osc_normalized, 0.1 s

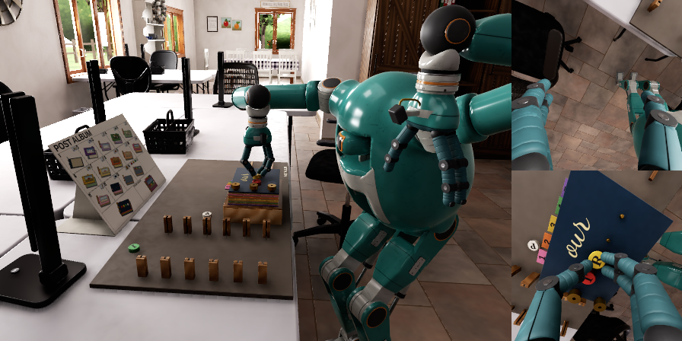R 407 -123 879, 0 0 -100, -100 -9 0, 11, tips 0 -14 145, 12 14 146, -12 14 146. L 318 424 1053, 0 0 -100, 0 -100 0, 126, tips 0 75 145, 12 -74 147, -12 -74 147. Base. Camera 776 847 1275, -33 -88 -35, -94 35 1

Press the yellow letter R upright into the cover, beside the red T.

[0.005, 0.000, 0.046, 0.000, 0.000, 0.000, 0.79, 0.000, 0.000, 0.000, 0.000, 0.000, 0.000, 0.000, 0.000, 0.000, 0.000, 0.000, 0.000, 0.000, 0.000, 0.000, -1.00, 0.000, 0.000, 0.000, 0.000, 0.000, 0.000, 0.000, 0.000, 0.000, 0.000, 0.000, 0.000]
